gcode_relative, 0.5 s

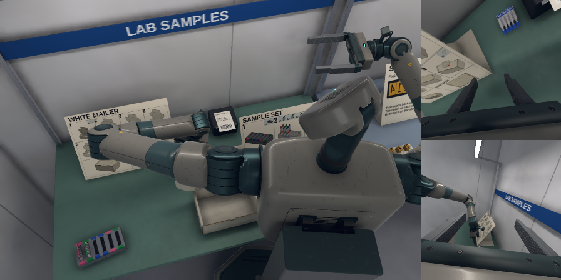R 526 -41 562, -7 100 -7, 100 7 4, 128. L 435 421 104, 17 32 -93, -2 -94 -33, 71. Base. Camera -359 239 1292, 58 5 -81, 6 -100 -2

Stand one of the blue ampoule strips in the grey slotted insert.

T2 G91 G1 X104.5 Y-46.6 Z-32.3 A-14.8 B-28.4 C10.9 S70.7
